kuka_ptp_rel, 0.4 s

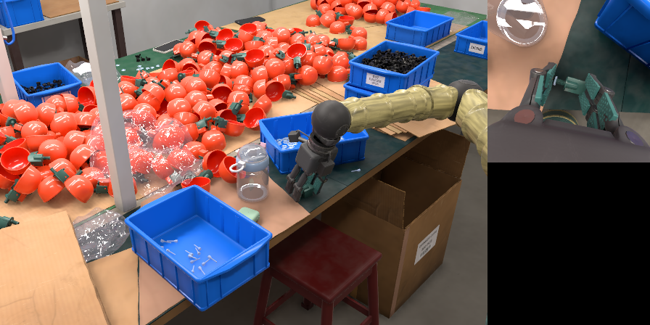R joints 127 103 60 138 -110 -99 91, 455 -537 29, 20 -25 -95, -84 -55 -3, 53. Torso joints 440. Camera 600 573 783, 0 -85 -52, -100 1 -2

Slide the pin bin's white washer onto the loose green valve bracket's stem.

PTP_REL {A1 0.04, A2 0.01, A3 0.05, A4 0.04, A5 0.10, A6 -0.05, A7 0.03}
GRIP(13.5)
